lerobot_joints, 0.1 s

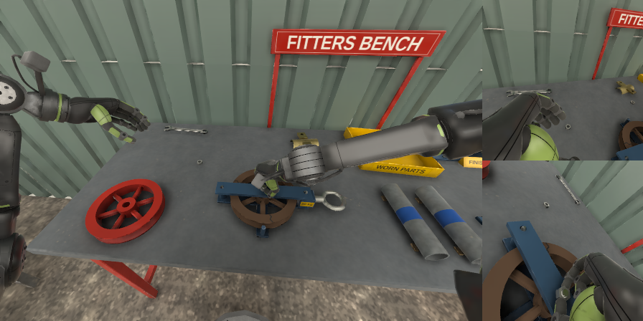R joints 117 43 -128 126 -125 48 -100, 446 -125 55, 0 1 -100, 95 33 0, 5, tips 18 32 106, 18 61 107, 7 45 63, -11 42 56, -22 42 51. L joints 58 39 -13 92 81 -91 34, 535 211 242, -13 -66 -74, -98 19 0, 58, tips 15 -10 124, 21 -83 125, 4 -83 125, -12 -84 122, -27 -86 109. Torso joints 379. Base. Head -7 42. Camera 106 -10 495, 74 -9 -67, -12 -99 0
{"right_j1.pos": 117.4, "right_j2.pos": 43.1, "right_j3.pos": -128.2, "right_j4.pos": 125.6, "right_j5.pos": -125.0, "right_j6.pos": 48.3, "right_j7.pos": -100.5, "right_grip.pos": 6, "right_thumb_x.pos": 17.6, "right_thumb_y.pos": 32.3, "right_thumb_z.pos": 106.0, "right_index_x.pos": 18.3, "right_index_y.pos": 60.7, "right_index_z.pos": 107.4, "right_middle_x.pos": 6.7, "right_middle_y.pos": 44.6, "right_middle_z.pos": 62.9, "right_ring_x.pos": -10.5, "right_ring_y.pos": 42.5, "right_ring_z.pos": 56.0, "right_little_x.pos": -22.1, "right_little_y.pos": 41.8, "right_little_z.pos": 50.6, "left_j1.pos": 58.0, "left_j2.pos": 38.9, "left_j3.pos": -13.1, "left_j4.pos": 91.5, "left_j5.pos": 80.9, "left_j6.pos": -91.0, "left_j7.pos": 34.2, "left_grip.pos": 60, "left_thumb_x.pos": 15.1, "left_thumb_y.pos": -10.4, "left_thumb_z.pos": 124.3, "left_index_x.pos": 20.9, "left_index_y.pos": -83.2, "left_index_z.pos": 125.3, "left_middle_x.pos": 4.1, "left_middle_y.pos": -83.0, "left_middle_z.pos": 125.4, "left_ring_x.pos": -12.4, "left_ring_y.pos": -84.2, "left_ring_z.pos": 121.7, "left_little_x.pos": -27.5, "left_little_y.pos": -85.9, "left_little_z.pos": 109.0, "t1.pos": 379.5, "forward.pos": 0.0, "left.pos": 0.0, "turn_left.pos": 0.0, "pan.pos": -7.0, "tilt.pos": 41.8}

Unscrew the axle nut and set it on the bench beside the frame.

{"right_j1.pos": 115.5, "right_j2.pos": 43.5, "right_j3.pos": -126.1, "right_j4.pos": 125.3, "right_j5.pos": -125.1, "right_j6.pos": 49.8, "right_j7.pos": -101.0, "right_grip.pos": 4, "right_thumb_x.pos": 17.6, "right_thumb_y.pos": 31.8, "right_thumb_z.pos": 106.0, "right_index_x.pos": 18.3, "right_index_y.pos": 61.3, "right_index_z.pos": 107.4, "right_middle_x.pos": 6.6, "right_middle_y.pos": 44.1, "right_middle_z.pos": 63.6, "right_ring_x.pos": -10.7, "right_ring_y.pos": 42.7, "right_ring_z.pos": 55.8, "right_little_x.pos": -21.7, "right_little_y.pos": 41.8, "right_little_z.pos": 50.5, "left_j1.pos": 57.9, "left_j2.pos": 38.9, "left_j3.pos": -13.1, "left_j4.pos": 91.4, "left_j5.pos": 80.9, "left_j6.pos": -91.0, "left_j7.pos": 34.1, "left_grip.pos": 60, "left_thumb_x.pos": 15.2, "left_thumb_y.pos": -10.1, "left_thumb_z.pos": 124.3, "left_index_x.pos": 20.9, "left_index_y.pos": -83.0, "left_index_z.pos": 125.8, "left_middle_x.pos": 4.1, "left_middle_y.pos": -83.0, "left_middle_z.pos": 125.5, "left_ring_x.pos": -12.5, "left_ring_y.pos": -84.0, "left_ring_z.pos": 121.7, "left_little_x.pos": -27.5, "left_little_y.pos": -85.9, "left_little_z.pos": 108.9, "t1.pos": 379.7, "forward.pos": -0.1, "left.pos": 0.0, "turn_left.pos": 0.0, "pan.pos": -7.0, "tilt.pos": 41.9}
